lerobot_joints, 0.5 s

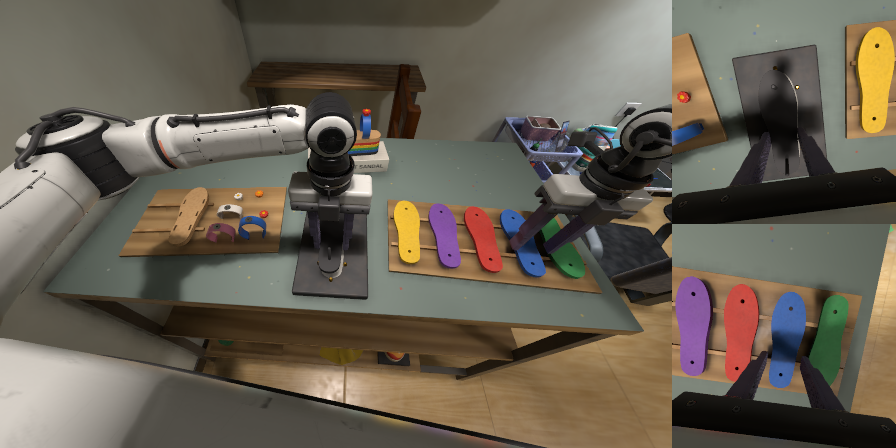R joints 82 57 -85 90 -94 88 -151, 497 -345 45, 0 1 -100, 6 -100 -1, 59. L joints 80 25 -83 102 82 -95 82, 427 73 49, 0 1 -100, 11 -99 -1, 48. Torso joints 309. Base. Head 10 52. Camera 144 13 471, 61 11 -78, 17 -98 0
{"right_j1.pos": 82.3, "right_j2.pos": 57.4, "right_j3.pos": -84.6, "right_j4.pos": 90.1, "right_j5.pos": -93.9, "right_j6.pos": 88.5, "right_j7.pos": -150.7, "right_grip.pos": 46, "left_j1.pos": 80.4, "left_j2.pos": 25.4, "left_j3.pos": -83.2, "left_j4.pos": 102.0, "left_j5.pos": 82.0, "left_j6.pos": -94.8, "left_j7.pos": 82.0, "left_grip.pos": 37, "t1.pos": 308.9, "forward.pos": 0.0, "left.pos": 0.0, "turn_left.pos": 0.0, "pan.pos": 10.0, "tilt.pos": 51.5}

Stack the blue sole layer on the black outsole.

{"right_j1.pos": 80.5, "right_j2.pos": 57.0, "right_j3.pos": -85.2, "right_j4.pos": 89.6, "right_j5.pos": -94.9, "right_j6.pos": 86.5, "right_j7.pos": -150.7, "right_grip.pos": 10, "left_j1.pos": 78.6, "left_j2.pos": 25.0, "left_j3.pos": -84.2, "left_j4.pos": 101.5, "left_j5.pos": 79.7, "left_j6.pos": -92.9, "left_j7.pos": 82.5, "left_grip.pos": 49, "t1.pos": 309.0, "forward.pos": 0.0, "left.pos": 0.0, "turn_left.pos": 0.0, "pan.pos": 10.0, "tilt.pos": 51.5}
